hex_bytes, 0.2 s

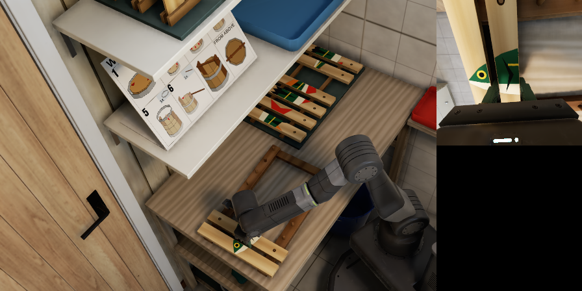R -104 1569 769, 0 100 0, 58 0 81, 42. Base. Camera 1604, -11 80 59, 99 14 0

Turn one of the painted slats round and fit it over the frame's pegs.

8008008008008008007A6800800800
